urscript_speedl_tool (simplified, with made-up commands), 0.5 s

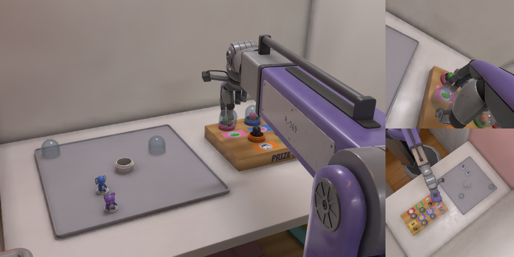R 97 481 1077, 0 100 0, -6 0 100, 42, tips 16 15 122, 24 73 123, 6 72 123, -8 28 65, -17 31 57. Base. Camera 605, 0 43 90, 100 0 0

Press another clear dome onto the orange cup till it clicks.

speedl(in_tool([-0.153, 0.033, 0.007, 0.00, 0.00, 0.00]), a=5)
rq_move(179)
set_thumb([0.000, 0.000, 0.000])
set_index([0.000, 0.000, 0.000])
set_middle([0.000, 0.000, 0.000])
set_ring([0.000, 0.000, 0.000])
set_little([0.000, 0.000, 0.000])
set_base([0.000, 0.000, 0.000])
